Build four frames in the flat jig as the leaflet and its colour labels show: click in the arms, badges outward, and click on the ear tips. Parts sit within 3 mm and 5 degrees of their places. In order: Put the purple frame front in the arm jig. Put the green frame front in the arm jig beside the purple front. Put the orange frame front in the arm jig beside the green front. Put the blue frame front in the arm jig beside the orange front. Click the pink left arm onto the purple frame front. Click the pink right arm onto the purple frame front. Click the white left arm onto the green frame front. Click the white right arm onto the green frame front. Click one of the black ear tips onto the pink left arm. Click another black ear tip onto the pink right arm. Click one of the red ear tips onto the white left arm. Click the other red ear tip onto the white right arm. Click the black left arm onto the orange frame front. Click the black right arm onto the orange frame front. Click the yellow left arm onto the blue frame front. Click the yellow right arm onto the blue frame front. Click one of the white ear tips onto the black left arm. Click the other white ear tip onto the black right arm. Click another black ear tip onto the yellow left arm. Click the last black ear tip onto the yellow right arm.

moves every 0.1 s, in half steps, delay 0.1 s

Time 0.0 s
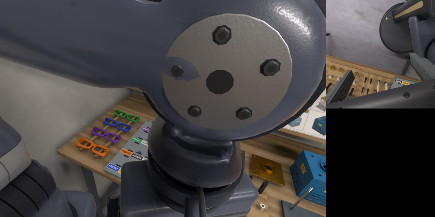C534 R505566269500600501401500484110e427492293

hold
R499502508
R498506520500502500500
R495514541500506500500
R491522565500508500500
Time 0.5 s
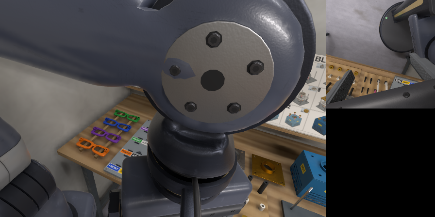C534 R505567271500600501401500485110e426492292

R488530586500510500500
R486534595500510500500
R485536601502510499500
R482534601502512499500
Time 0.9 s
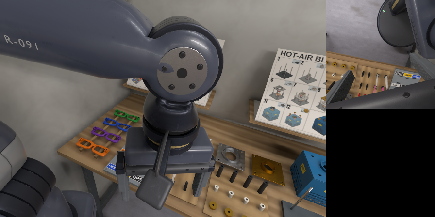C534 R502574290500600500400500492110e422492291

R480536600503512500500
R477536600503512500500
R474536600503512500500
R470536598501512502460
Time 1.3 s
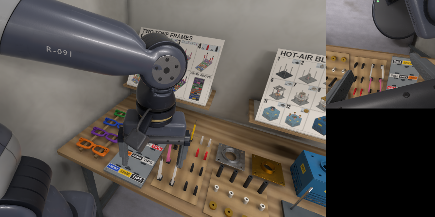C534 R498582311500600500400500501110e423492287

R466538596500510500460
R462538595502510499460
R458536593503512500460
R456536591503514500460
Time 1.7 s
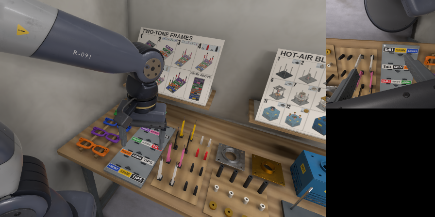C534 R490590332500600500400500510085e430492287

R452538592503514500466
R449536589501512502500
R445536587501512502500
R441536586503512500500
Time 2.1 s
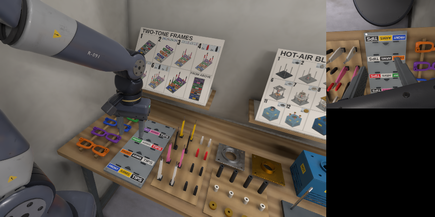C534 R479598351500600500402500519049e438492294

R439536582503512500500
R437536581501512502500
R438536578501512502500
R435536578503512500500
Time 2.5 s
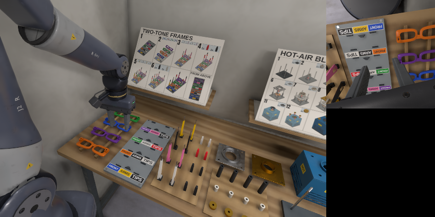C534 R466606369500600500404500528046e442493307

R433534576503512500500
R433534576501510502500
R437538574501510502500
R443542569501512502500
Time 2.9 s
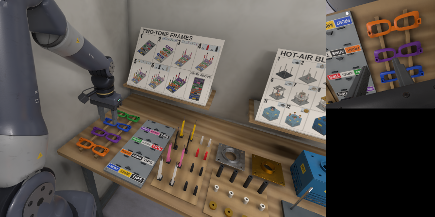C534 R451613385500600500407500536046e441497322

R457548551501510502500
R474554532
R489546515
R498530504
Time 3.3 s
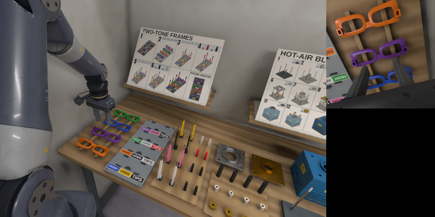C534 R443624395500600500409500542046e438504336

R502514499
R502504499
hold
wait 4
R500498497
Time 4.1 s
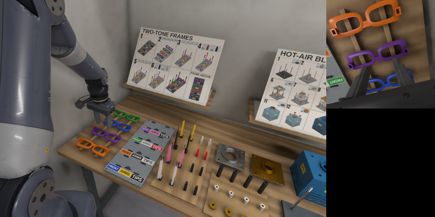C534 R443627395500600501409500542046e439506339

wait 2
R502500499
R503508497
R505520493
R505536491
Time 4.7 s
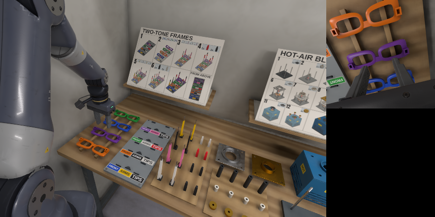C534 R443628395500600501409500541046e439506339

R507546489
R505544493
R503536497
R502524499
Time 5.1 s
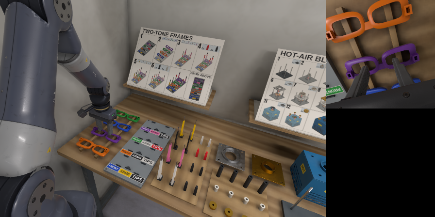C534 R444636393500600500409500542046e440510345

R500516497
hold
hold
R500498500500500500479
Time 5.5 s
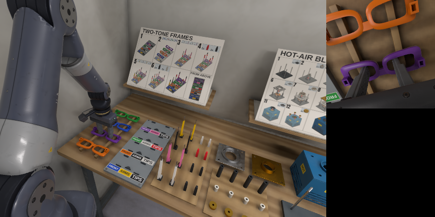C534 R445641393500600501409500542046e440512347

hold
hold
hold
hold
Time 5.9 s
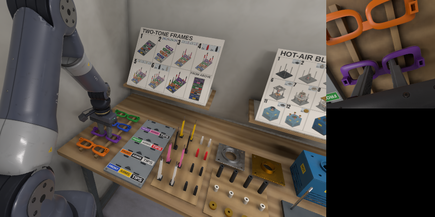C534 R445641393500600500409500542033e440512347

R502500499500500500494
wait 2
R500486497
R503472500
R517462504
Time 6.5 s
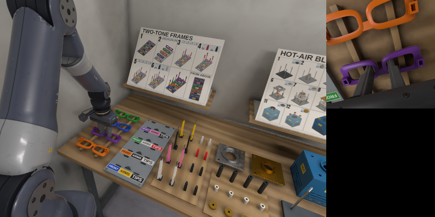C534 R445640393500600500409500542028e440511347

R535460510
R561472517
R583488525
R597496529
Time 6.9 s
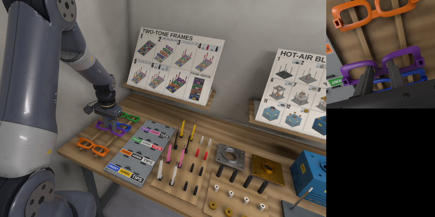C534 R450633395500600501409500541028e443509343

R604498531
R604498531
R601498530
R604498531
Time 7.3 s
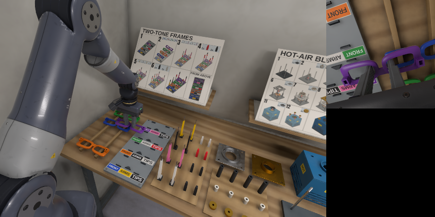C534 R474632402499600500409499541028e454514347

R604498531
R597500529
R583504525
R559518518
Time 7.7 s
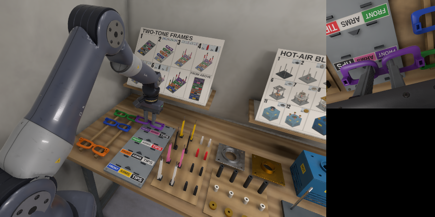C534 R496632409499600500409499541028e466522350

R537532510
R515530503
R503518500
R499508498
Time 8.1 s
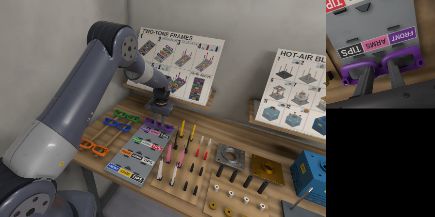C534 R506637412500600500409499541028e472529354

hold
hold
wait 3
R497498500
hold
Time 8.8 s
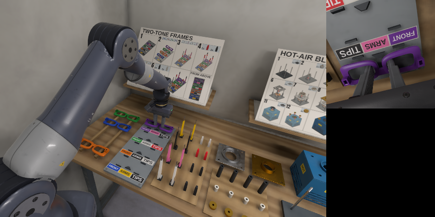C534 R506638412500600501409500541028e472529354

hold
hold
R499504498
R497510500
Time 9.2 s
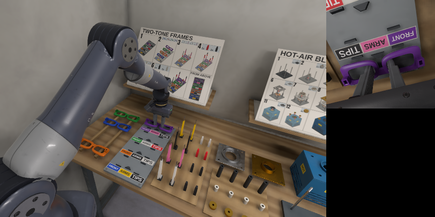C534 R505638412500600501409500541028e472529354

R497512500
R499510498
hold
hold
